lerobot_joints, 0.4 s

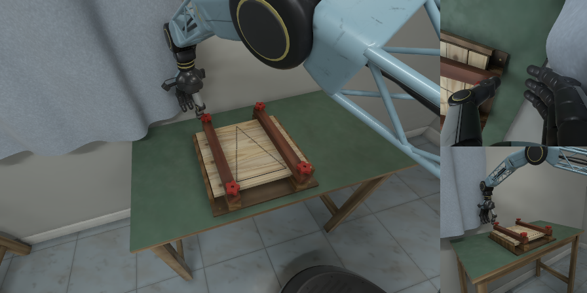R joints -16 64 -26 55 25 66 -5, 948 76 891, -1 0 -100, 100 -3 -1, 49, tips 0 -38 176, 30 34 178, 0 34 178, -30 35 178. Torso joints 504. Base. Camera 331 336 1385, 58 -34 -74, -56 -83 -5
{"j1.pos": -16.0, "j2.pos": 64.4, "j3.pos": -25.9, "j4.pos": 54.8, "j5.pos": 25.5, "j6.pos": 65.8, "j7.pos": -5.3, "grip.pos": 32, "thumb_x.pos": 0.0, "thumb_y.pos": -38.3, "thumb_z.pos": 176.1, "index_x.pos": 30.3, "index_y.pos": 34.4, "index_z.pos": 177.9, "middle_x.pos": 0.0, "middle_y.pos": 34.3, "middle_z.pos": 177.8, "ring_x.pos": -30.3, "ring_y.pos": 34.6, "ring_z.pos": 177.7, "t1.pos": 503.6, "forward.pos": 0.0, "left.pos": 0.0, "turn_left.pos": 0.0}

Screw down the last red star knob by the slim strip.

{"j1.pos": -15.8, "j2.pos": 59.1, "j3.pos": -25.2, "j4.pos": 66.6, "j5.pos": 25.1, "j6.pos": 59.5, "j7.pos": -16.6, "grip.pos": 30, "thumb_x.pos": 0.0, "thumb_y.pos": -35.7, "thumb_z.pos": 175.6, "index_x.pos": 30.3, "index_y.pos": 33.9, "index_z.pos": 178.0, "middle_x.pos": 0.0, "middle_y.pos": 34.5, "middle_z.pos": 177.7, "ring_x.pos": -30.3, "ring_y.pos": 34.7, "ring_z.pos": 177.7, "t1.pos": 504.0, "forward.pos": 0.0, "left.pos": 0.0, "turn_left.pos": -0.1}
